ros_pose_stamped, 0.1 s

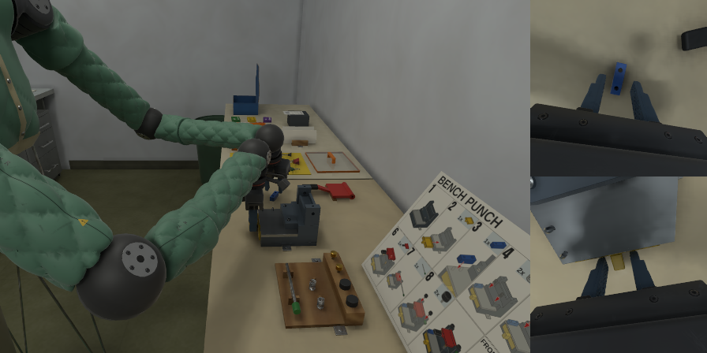R 650 228 814, 0 0 -100, 12 -99 0, 34. L 708 446 823, 10 31 -95, 95 -32 0, 38. Base. Camera 700 -637 1349, -2 91 -41, 100 4 3
right_pose: {position: {x: 0.6503, y: 0.2277, z: 0.8140}, orientation: {x: 0.998, y: 0.062, z: 0.000, w: 0.000}}
right_gripper: {position: 0.0339}
left_pose: {position: {x: 0.7083, y: 0.4464, z: 0.8226}, orientation: {x: -0.801, y: -0.576, z: -0.133, w: 0.096}}
left_gripper: {position: 0.0383}
base: {forward: 0.0000, left: 0.0000, turn_left: 0.000}

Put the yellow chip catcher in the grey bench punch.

right_pose: {position: {x: 0.6444, y: 0.2250, z: 0.8381}, orientation: {x: 0.998, y: 0.062, z: 0.006, w: 0.000}}
right_gripper: {position: 0.0389}
left_pose: {position: {x: 0.7092, y: 0.4489, z: 0.7992}, orientation: {x: -0.801, y: -0.576, z: -0.133, w: 0.095}}
left_gripper: {position: 0.0339}
